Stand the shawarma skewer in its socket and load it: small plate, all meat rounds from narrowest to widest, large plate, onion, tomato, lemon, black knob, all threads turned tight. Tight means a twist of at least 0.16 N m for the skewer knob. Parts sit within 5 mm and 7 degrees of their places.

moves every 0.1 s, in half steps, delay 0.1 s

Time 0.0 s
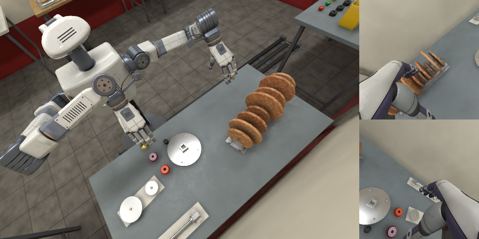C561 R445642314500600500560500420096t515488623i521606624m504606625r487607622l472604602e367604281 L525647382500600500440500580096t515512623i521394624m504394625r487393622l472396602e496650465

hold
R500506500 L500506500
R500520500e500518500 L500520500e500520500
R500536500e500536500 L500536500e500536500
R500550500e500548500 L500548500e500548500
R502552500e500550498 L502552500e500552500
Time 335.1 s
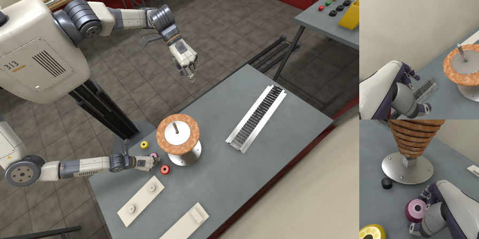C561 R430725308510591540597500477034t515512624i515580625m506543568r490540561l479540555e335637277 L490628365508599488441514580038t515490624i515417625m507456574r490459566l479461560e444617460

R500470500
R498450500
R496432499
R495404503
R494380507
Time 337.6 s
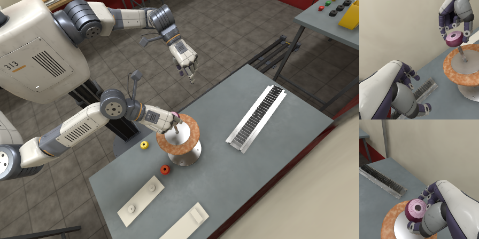C561 R475633320520591536588499452035t515513624i515581625m506544566r490541560l478540554e370599275 L489628365508599488441514580038t515490624i515417625m507456574r490459566l479461560e444617460

R500502500
R500506500
R498510502
R498512502500500502500e500492498
R498510502e501486496
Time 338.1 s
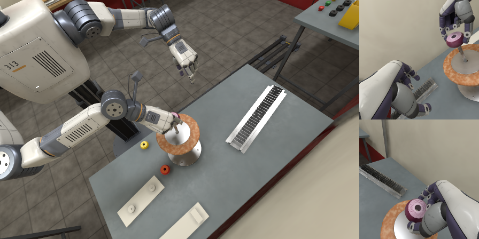C561 R475634320520591536588499452035t515513624i515581625m506544566r490541560l478540554e370600275 L490628365508599488441514580038t515490624i515417625m507456574r490459566l479461560e444617460

R500510500e500492498
R500512500e496500497
R500512498e498498498
R500510498e502498500
R500510500e498502500
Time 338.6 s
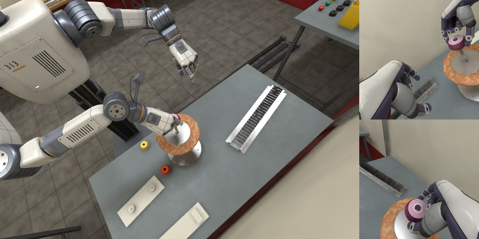C561 R474637320519591536588500452035t515513624i515581625m506544566r490541560l478540554e370598275 L490628365508599488441514580038t515490624i515417625m507456574r490459566l479461560e444617460

R500512502
R500512500
R500508500
hold
hold
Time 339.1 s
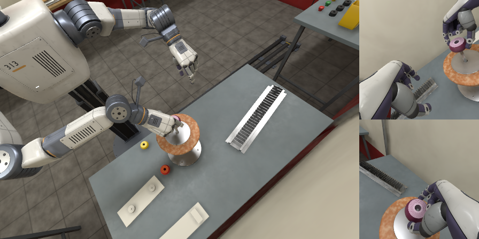C561 R474640320519591536588500452035t515513624i515581625m506544566r490541560l478540554e369599275 L490628365508599488441514580038t515490624i515417625m507456574r490459566l479461560e444617460

R500504500
R500524500
R500550500
R500574500
R500580498
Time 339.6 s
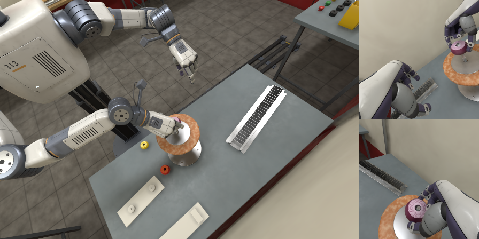C561 R474645320519591536588500452035t515513624i515581625m506544566r490541560l478540554e369602276 L490628365508599488441514580038t515490624i515417625m507456574r490459566l479461560e444617460

R498568500
R498548500
R500524500
R500508500
hold
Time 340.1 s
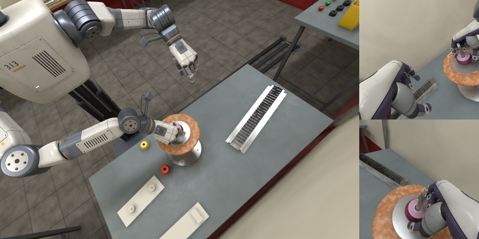C561 R474660320519591536588500452035t515513624i515581625m506544566r490541560l478540554e368609278 L490628365508599488441514580038t515490624i515417625m507456574r490459566l479461560e444617460

hold
Rt500503500i501497500
Rt500501500i500499500
Rt500498500i500502500
Rt500496500i500504500
Rt500491500i500509500m500500502r500500502l500500501
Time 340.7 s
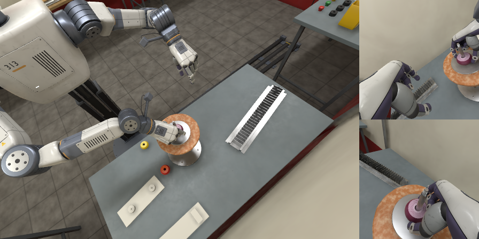C561 R474660320519591536588500452036t515512624i515582625m506544566r490541560l478540554e368609278 L490628365508599488441514580038t515490624i515417625m507456574r490459566l479461560e444617460

Rm500499505r500499504l500499503
Rm500500505r500499505l501498503
Rm500500505l501499503
R497496493m500500503r500500502l500500502
R491486482r500500502
